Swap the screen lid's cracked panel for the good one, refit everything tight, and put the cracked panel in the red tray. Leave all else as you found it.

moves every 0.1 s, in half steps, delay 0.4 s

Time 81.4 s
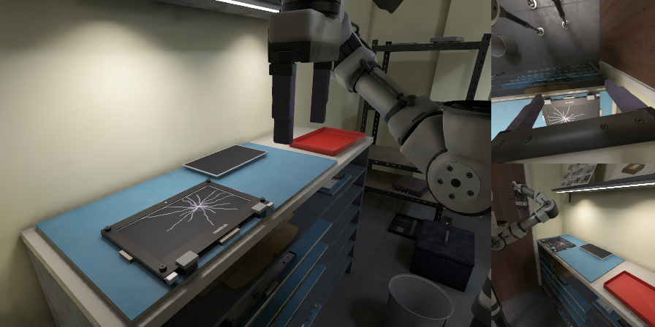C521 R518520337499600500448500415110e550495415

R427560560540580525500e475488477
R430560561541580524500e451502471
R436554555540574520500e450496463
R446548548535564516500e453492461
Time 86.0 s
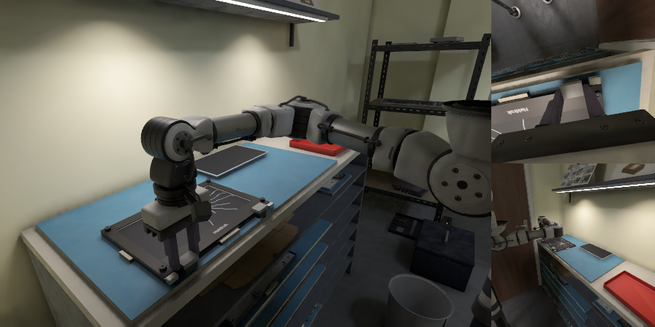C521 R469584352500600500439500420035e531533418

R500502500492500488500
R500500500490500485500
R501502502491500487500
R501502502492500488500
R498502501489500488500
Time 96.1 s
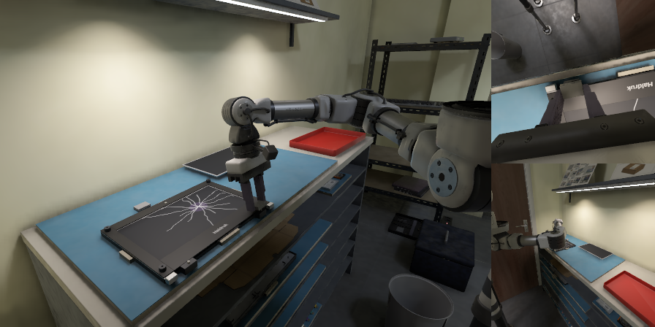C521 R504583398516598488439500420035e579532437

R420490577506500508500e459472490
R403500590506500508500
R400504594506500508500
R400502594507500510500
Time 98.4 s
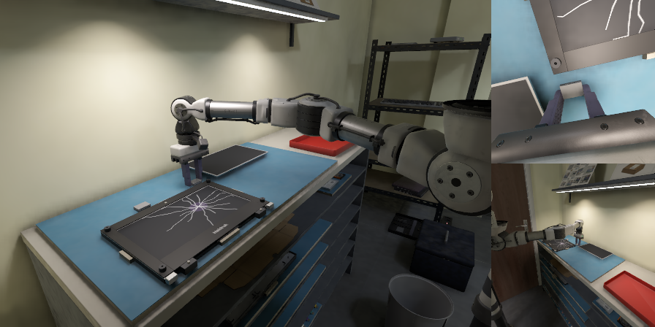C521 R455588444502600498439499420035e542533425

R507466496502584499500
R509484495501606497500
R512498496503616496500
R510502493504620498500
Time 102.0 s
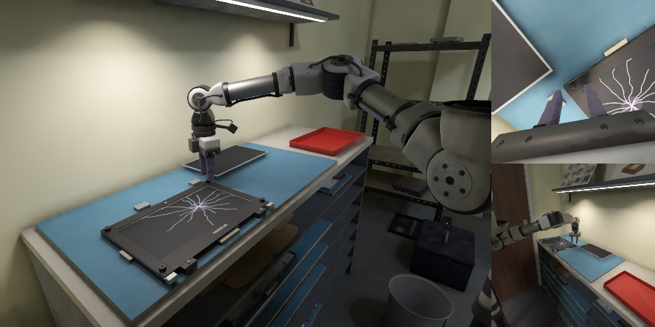C521 R467582438500600500545500411039e557510427

hold
hold
hold
hold
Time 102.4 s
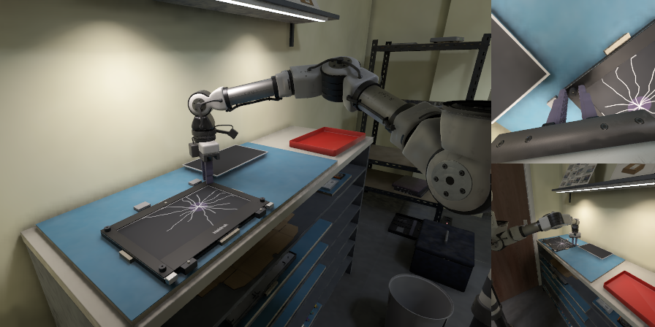C521 R467583438500600500545500411021e556511427

hold
R500500500501502502479
hold
R500500500500500500500
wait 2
R500500500
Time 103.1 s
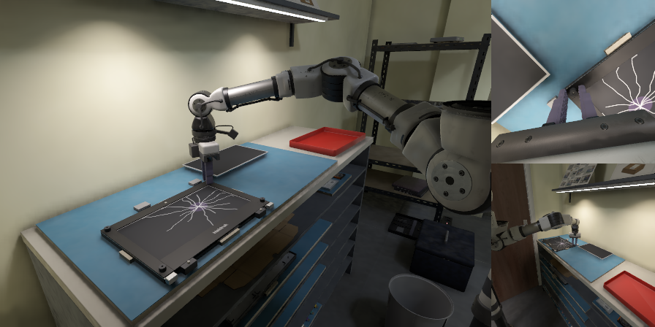C521 R467584438499600500544501410017e557511427

R500500500500474500500
R500500500500426500500
R500500500500388500500
R500500500500374500500
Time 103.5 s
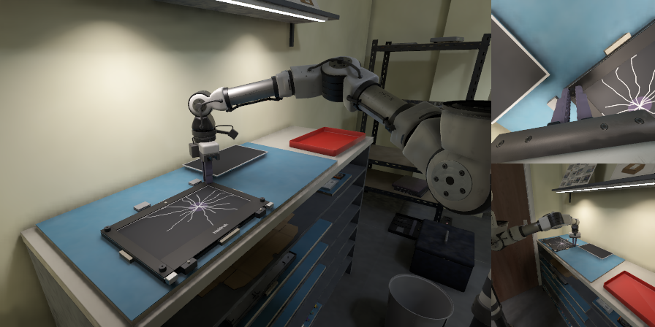C521 R467584437499600500544500410011e557511427

R498500501500372500500
R498500501500372500500
R498500501501372502500
R498500501501370502500
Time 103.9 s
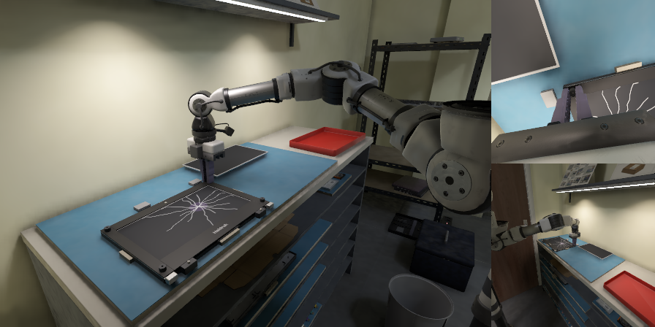C521 R467584437500600500594500466011e557514428

R498500501500370500500
R498500501500372500500
R498500501500372500500
R497500499498372501500
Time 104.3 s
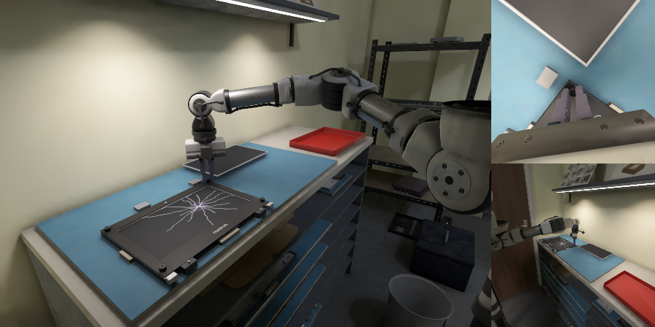C521 R467584437500600500585500553011e558518430

R497500499498372501500
R497500499499372503500
R497500499499370503500
R497500499500370500500
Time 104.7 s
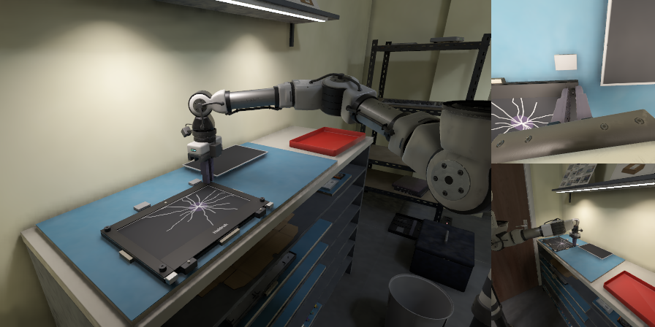C521 R467584438500600500523500597011e558522431

R497500499500372500500
R496500497500372500500
R496500497498372501500
R498500496498370501500
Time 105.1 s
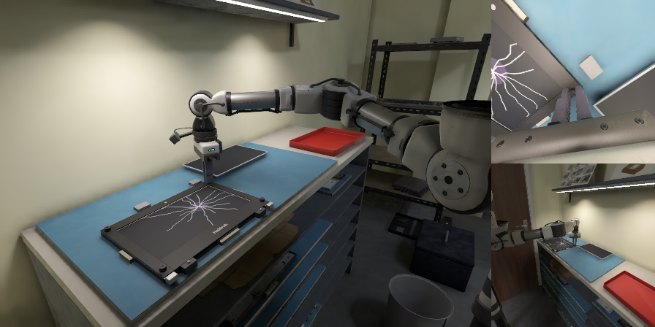C521 R467584438500600500438500579011e559525432

R498500496500370500500
R499500498500370500500
R498500496500372500500
R499500498500372500500
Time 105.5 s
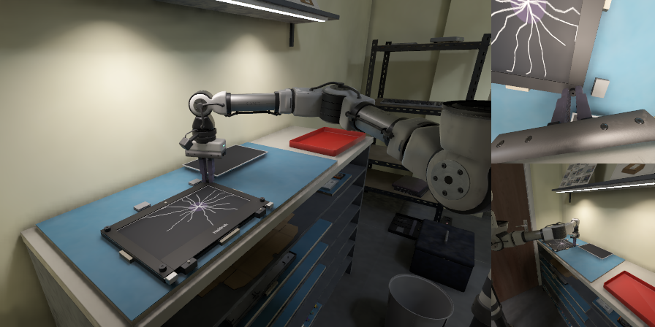C521 R467584438500600500400500501011e558527432

R499500498500398500500
R499500498500446500500
R499500498500484500500
hold
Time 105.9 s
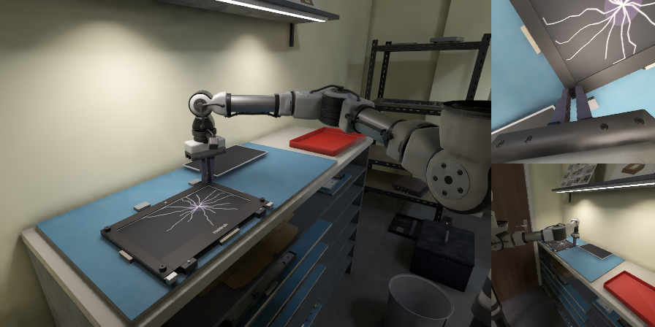C521 R467584438499600500445500416011e558529432

hold
R499500498500502500510
R499500498500504500500
R499500498500506500500
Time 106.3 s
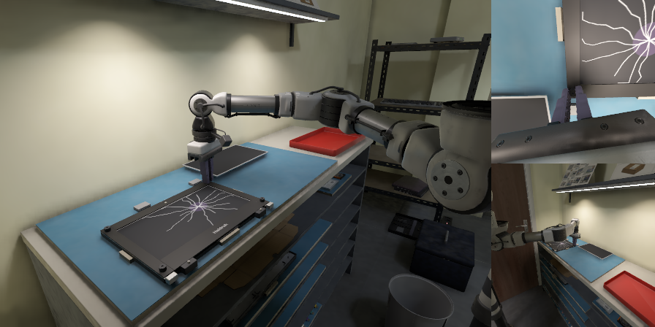C521 R467584438499600500457500410011e558530432

R499500498500514500500
R499500498500554500500
R500500500500596500500
R501500502498622501500
R501500502498626501500
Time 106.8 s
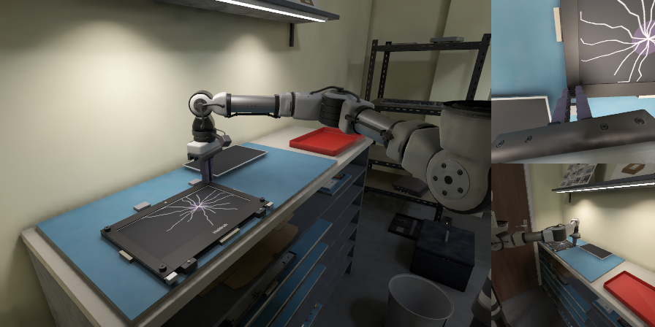C521 R467584437499600500450500414021e558530432

R501500502500628500500
R500500500500628500500
R500500500500628500500
R502500499500628500500
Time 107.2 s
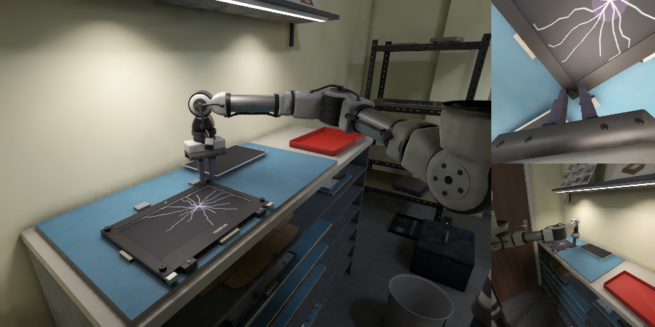C521 R467584438499600500402499479021e559528432

R500500500500628500500
R500500500498628501500
R500500500498628501500
R500500500500626500500
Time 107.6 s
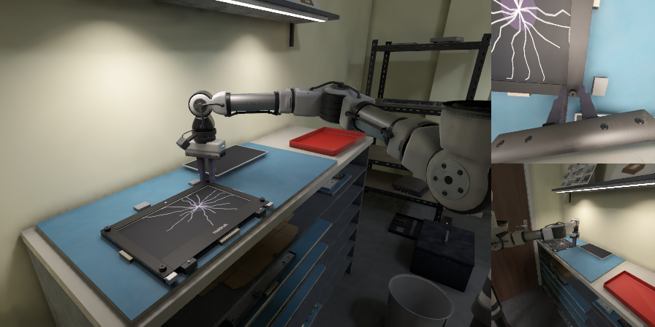C521 R467584438499600501416499554021e558526432

R500500500500626500500
R500500500500628500500
R500500500500628500500
R500498500500628500500
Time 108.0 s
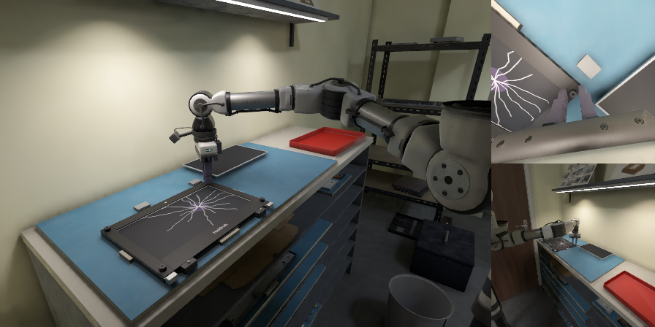C521 R467584438499600500489500599021e558523431

R500500500500628500500
R500500500500628500500
R500500500500626500500
R500500500500626500500
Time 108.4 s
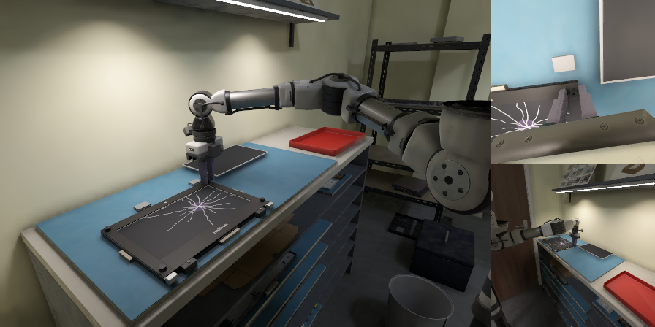C521 R467583437499600500570500571021e558520430

R503500501500628500500
R500500500500628500500
R500500500500628500500
R500500500498620501500
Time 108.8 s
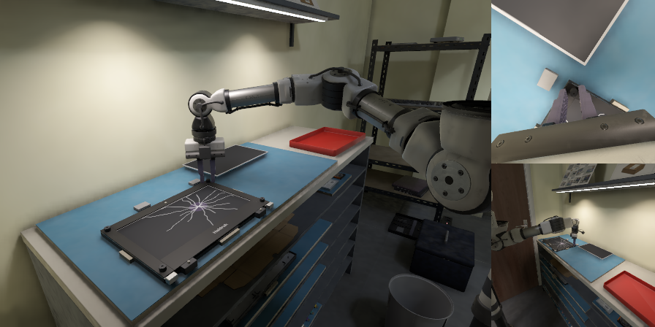C521 R467584438499600500600501491021e558516429

R500500500498578501500
R500500500500532500500
hold
hold
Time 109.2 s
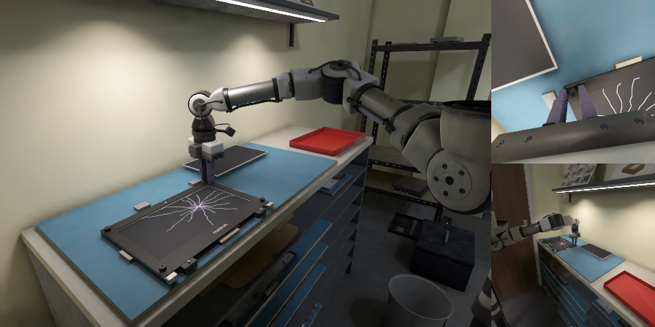C521 R467584438499600500556501417021e557511427

hold
R500500500500498500479
R500500500500496500500
R500500500500494500500
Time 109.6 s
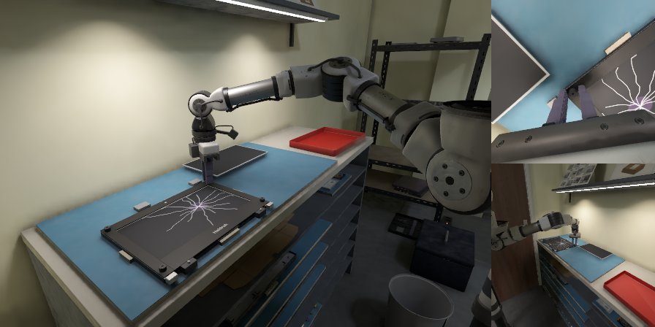C521 R467584437499600500544501410021e557511427

R500500500500486500500
R500500500500446500500
R500500500500404500500
R500500500500378500500
R500500500500374500500
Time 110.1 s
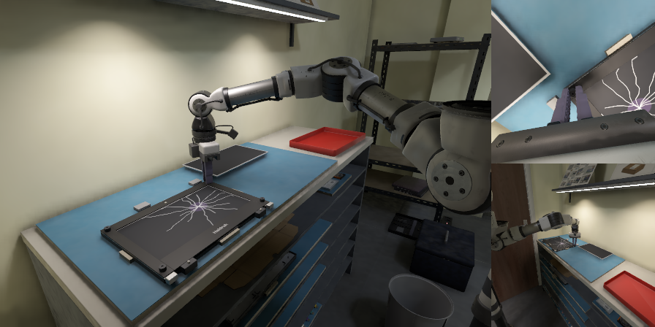C521 R467584437499600500549501413011e557511427

R500500500500372500500
R500500500500372500500
R498500501500372500500
R498500501500372500500
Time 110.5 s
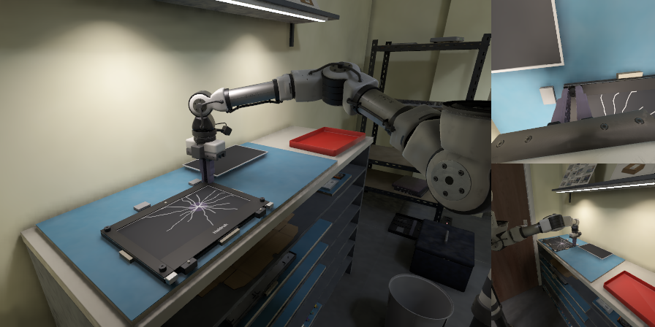C521 R467584437499600500598501480011e558515429

R498500501500372500500
R498500501500374500500
R498500501501374502500
R497500499501372502500
